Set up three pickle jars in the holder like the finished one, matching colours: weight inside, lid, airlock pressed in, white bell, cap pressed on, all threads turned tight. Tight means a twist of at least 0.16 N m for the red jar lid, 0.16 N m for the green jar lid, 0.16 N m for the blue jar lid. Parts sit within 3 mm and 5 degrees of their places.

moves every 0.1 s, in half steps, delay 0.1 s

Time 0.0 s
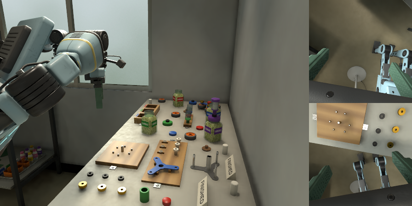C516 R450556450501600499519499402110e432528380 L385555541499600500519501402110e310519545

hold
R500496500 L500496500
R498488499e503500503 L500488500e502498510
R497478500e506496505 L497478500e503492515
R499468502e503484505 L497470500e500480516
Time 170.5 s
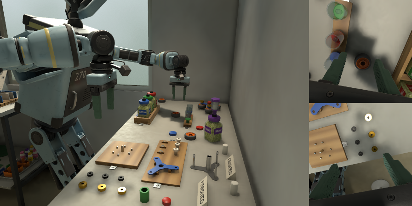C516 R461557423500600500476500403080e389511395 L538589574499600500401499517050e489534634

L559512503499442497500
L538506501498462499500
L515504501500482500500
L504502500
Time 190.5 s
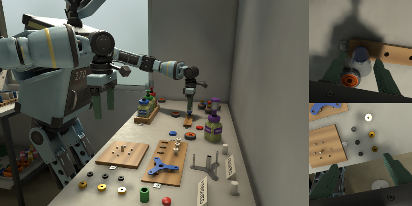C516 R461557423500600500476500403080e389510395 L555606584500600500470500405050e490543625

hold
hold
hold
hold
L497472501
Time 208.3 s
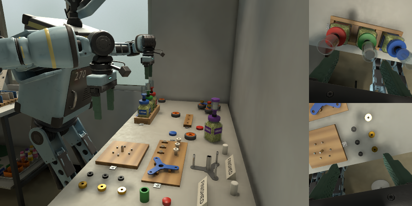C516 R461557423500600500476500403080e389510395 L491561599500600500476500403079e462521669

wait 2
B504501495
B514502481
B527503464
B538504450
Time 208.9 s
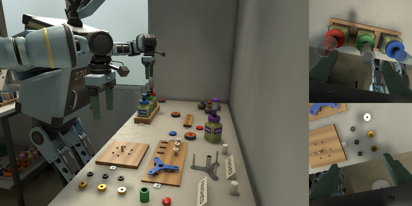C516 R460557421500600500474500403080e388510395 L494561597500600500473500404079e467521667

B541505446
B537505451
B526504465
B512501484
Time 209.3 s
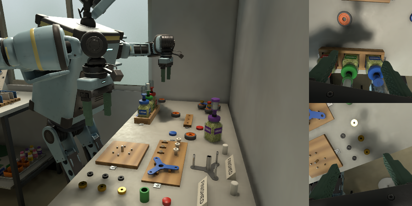C516 R459557408500600500458500409080e382510394 L522562575499600500458500409079e507521648

hold
hold
hold
hold
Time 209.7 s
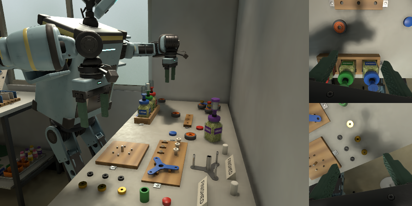C516 R457557407500600500457500410080e381510394 L522561573500600500457500410079e507521647

hold
hold
hold
L521514506500502500479
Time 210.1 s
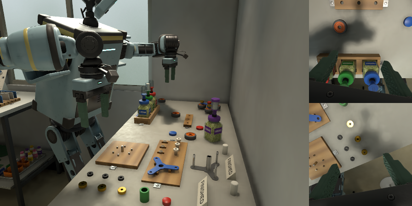C516 R457557407500600500457500410080e381510394 L523561573500600500457500410079e507521647

L551532512500506500500
L574548516500508500500
L592558521500510500500
L599564523500512500500
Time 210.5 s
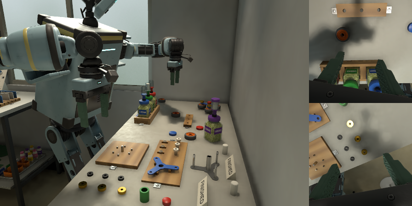C516 R457557407500600500457500410080e381510394 L535569576499600500452500412058e508524647

L601566524499512498500
L603566524499512498500
L603566524501512498500
L604566522501512498500
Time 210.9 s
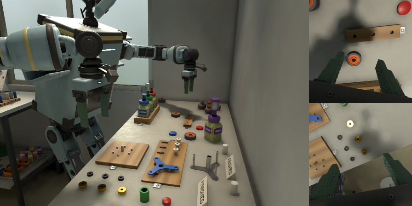C516 R457557407500600500457500410080e381510394 L557584582499600500445500417058e511529642

L602564522499512498500e529520454
L596560522499512498500e530518450
L590554521501510498500
L569544515501508498500
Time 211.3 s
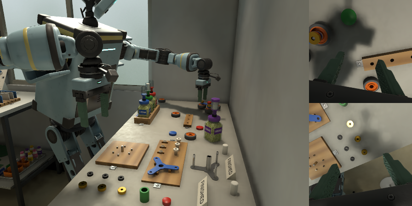C516 R457557407500600500457500410080e381510394 L578597587499600500437499422058e518534631

L547530509
L524514504501502498500
L508504500
hold
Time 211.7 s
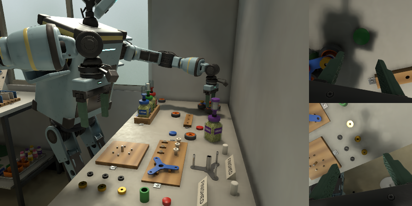C516 R457557407500600500457500410080e381510394 L587603589500600500435500424058e520536626

hold
L510526492
L521552485
L522566481
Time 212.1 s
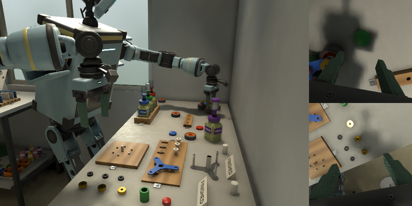C516 R457557407500600500457500410080e381510394 L588607588500600500435500424058e521539621

L521566485
L513556491
L505542497
L502522499
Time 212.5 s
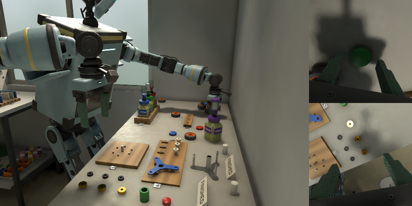C516 R457557407500600500457500410080e381510394 L592620585500600500435500424058e523544612

hold
L500500500
L500500500498500499470
L500500500
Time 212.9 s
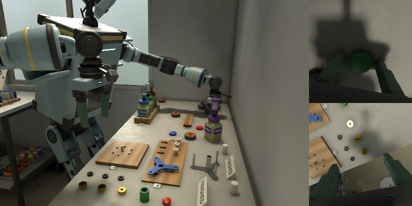C516 R457557407500600500457500410080e381510394 L592621585500600500435500424058e523545612

L500500500500500500500
hold
hold
hold
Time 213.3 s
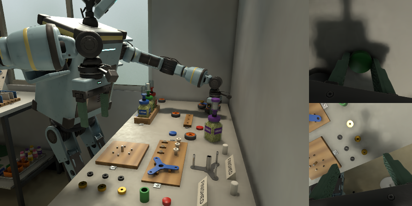C516 R457557407500600500457500410080e381510394 L592621585500600500435500424039e523545612

L498472499
L496440499
L490408497e501456542
L482390491e498448545
L469382483
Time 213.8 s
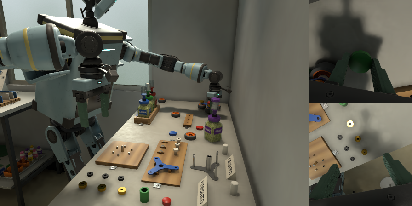C516 R457557407500600500457500410080e381510394 L590607584501600500435500424039e522537620

L454384477
L436396468
L422408460
L411422453
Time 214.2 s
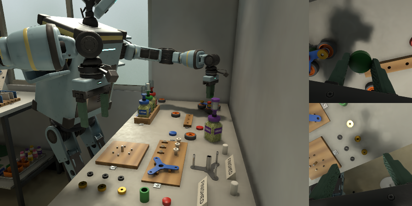C516 R457557407500600500457500410080e381510394 L579583578501600500435501424039e520529629

L408428452
L408432452501502502500e497476512
L415438456
L435454465
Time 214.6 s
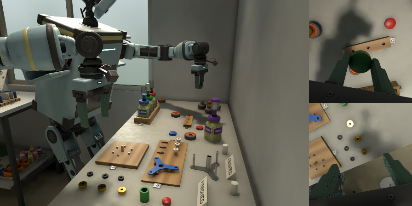C516 R457557407500600500457500410080e381510394 L560567568501600500434501424039e519524632

L455468475
L477484487
hold
hold
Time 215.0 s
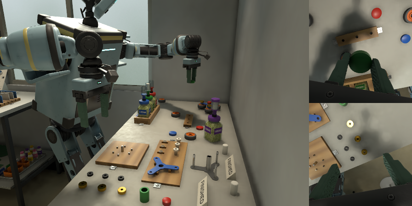C516 R457557407500600500457500410080e381510394 L551561564500600500435500424039e519523632

hold
B499500502
B499500509
B498499518
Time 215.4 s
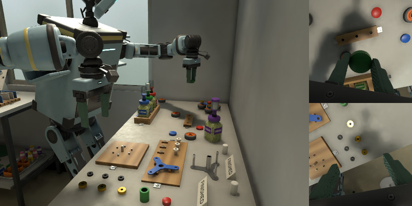C516 R458557407500600500458500409080e383510394 L551561565500600500435500424039e518524633

L500500500 B496499527
B494499536
B493498545
B493498553
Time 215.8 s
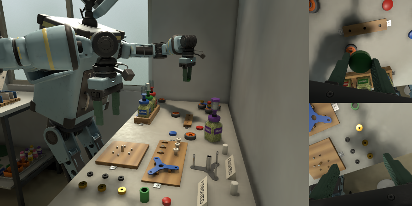C516 R469557414500600500468500405080e396510392 L545561580500600500444500417039e505524644

B492498560
B491498565
B490497570
B489497575
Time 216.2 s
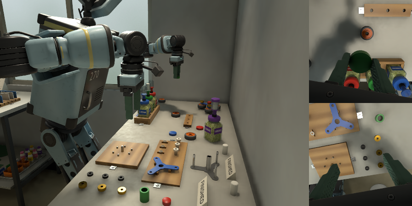C516 R486557426500600500484500401080e413510392 L533562603500600500458500409039e486524657

B488497578
B488497580
B489497580
B489497579
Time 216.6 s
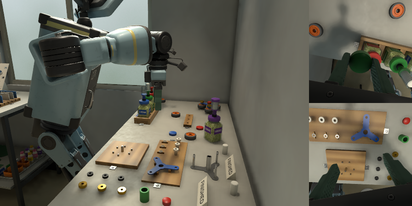C516 R507557451500600500511500401080e450510399 L504561634500600500484500401039e441524674

B489497579
B489497577
B490497573
B490497568
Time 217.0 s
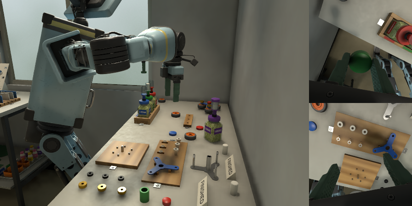C516 R519557473500600500531500405080e470510409 L478561651500600500505500400039e413524678

B491497561
B492498554
B493498548
B494499540
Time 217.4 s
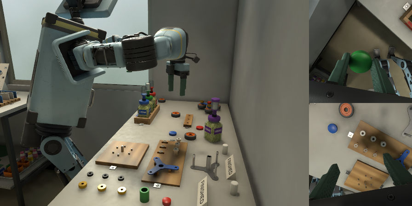C516 R525557496500600500550500413080e493510426 L450561663500600500525500403039e376524675

B496499531
B497499522
B498500513
hold
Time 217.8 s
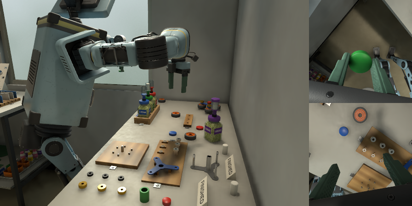C516 R527557504500600500556500417080e499510433 L440561665500600500532500405039e365524672

hold
hold
hold
hold
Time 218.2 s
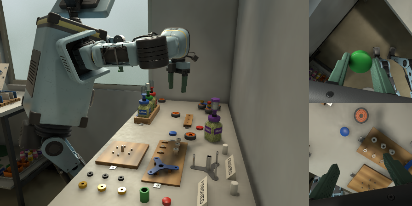C516 R527557504500600500556500417080e499510433 L440561666500600500532500405039e365524672

hold
L515498479500498500500
L534496456
L551494430500496500500
L564494414500494500500e578490491
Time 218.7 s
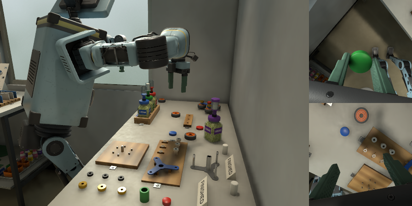C516 R526557504500600500556500417080e499510433 L444561659500600500533500406039e373524672

L569492404500492500500e589480486
L571490402500492500500e594480479
L573492401498494501500e594472472
L573492401498494501500e594474464
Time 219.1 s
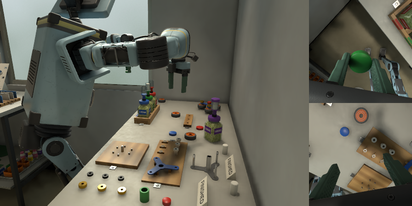C516 R526557504500600500556500417080e499510433 L460559638500600500538501408039e393519667

L573494401499492498500e596486455
L571496402499492498500e594492448
L571500402500494500500
L571502402500494500500
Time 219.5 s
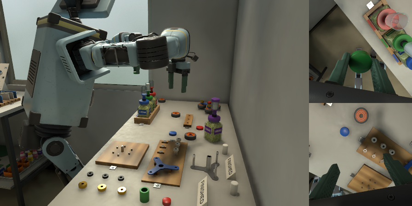C516 R526557504500600500556500417080e499510433 L475558617500600500543500410039e414517656

L567512409499494498500
L558520422499494498500
L540528448
L521530471500498500500
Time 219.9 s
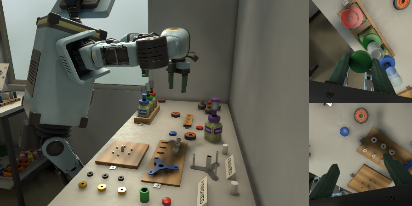C516 R527557504500600500556500417080e499510433 L489561598500600500547500412039e428518643

L509520487
hold
hold
hold
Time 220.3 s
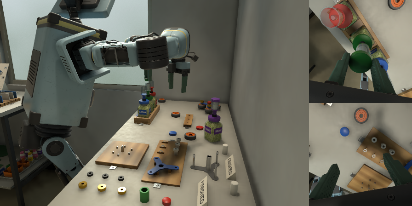C516 R526557504500600500556500417080e499510433 L491565596500600500547500412039e429520641

L500502500
L499506496
L500508494
L500508492
L500508494
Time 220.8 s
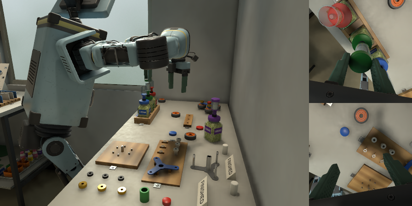C516 R526557504500600500556500417080e499510433 L491566595500600500547500412039e429521641

L501510496
L502512499
L500512500
L500510500
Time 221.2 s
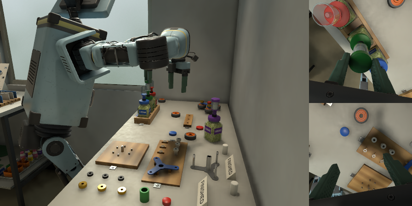C516 R526557504500600500556500417080e499510433 L491568594500600500547500412039e430522640

L500514500
L500518500
L498524501e498504501
L498528501
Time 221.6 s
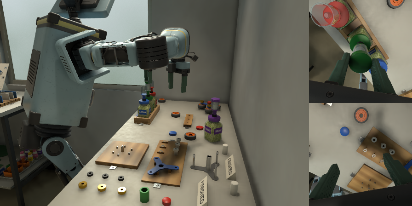C516 R526557504500600500556500417080e499510433 L491568594501600499547499412039e429522641

L500530500
L502500501500500500500
L500496500
hold
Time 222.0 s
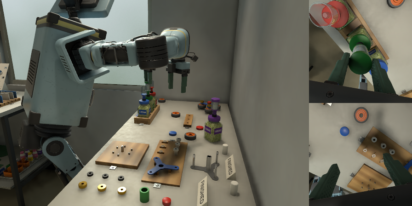C516 R526558504500600500556500417080e499510433 L491569594501600499547499412039e429522641

hold
L500500500
L500500500501500502500
hold
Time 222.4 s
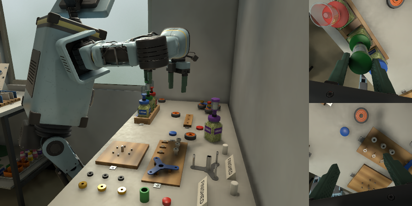C516 R526557504500600500556500417080e499510432 L491569594501600499547499412039e429522641

L500498500
L500494500
L500494500
hold
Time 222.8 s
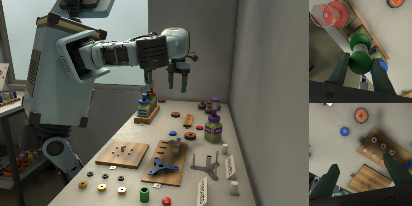C516 R526557504500600500556500417080e499510432 L491568594500600500547500412039e429521640

L500500500
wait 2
L505494503
L510488506
L507490504
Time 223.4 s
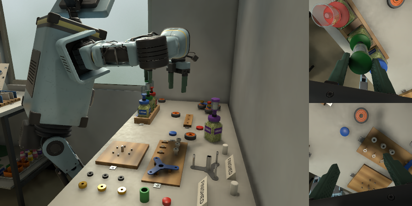C516 R526557504500600500556500417080e499510433 L492567595500600500547500412039e430520640

hold
hold
L500500500502500499500
L499502498508500498500
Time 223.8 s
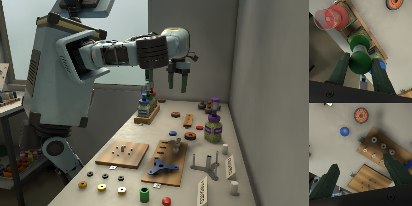C516 R526557504500600500556500417080e499510433 L492566595500600500547500412039e430520640

L497502497515500496500
L495502497517500495500
L493502498518500497500
L496504499514500498500
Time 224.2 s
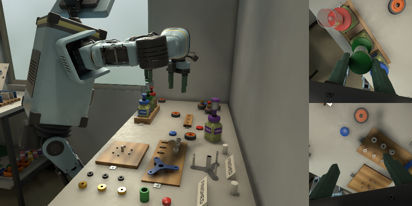C516 R526557504500600500556500417080e499510433 L491567595503599512547509412039e431518638

L498506499508500498500
L500510500
L500512500
L500510500
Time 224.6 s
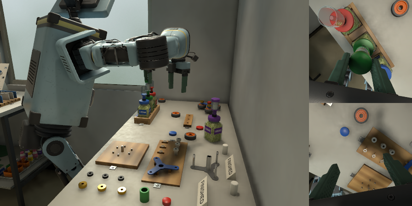C516 R526557504500600500556500417080e499510433 L491568594504599516548512413039e432518637

L500510500
L500510500
L500512500
L500512500
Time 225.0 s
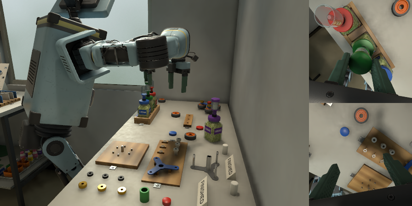C516 R526557504500600500556500417080e499510433 L491570594504599515548512413039e432520638

L500512500
L500516500
L500520500
L498524501
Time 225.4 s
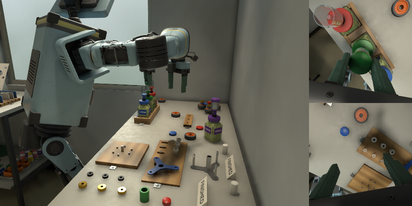C516 R526557504500600500556500417080e499510433 L491571594505599516548512413039e432520637

L498528501
L502502501500500500500
L500502500501500502500
hold
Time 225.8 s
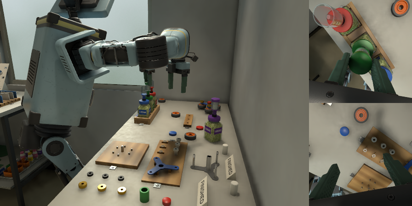C516 R527557504500600500556500417080e499510433 L491571594505599515548511413039e431520638

L500502500
hold
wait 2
L498498501501500502500
R500502500 L498494501
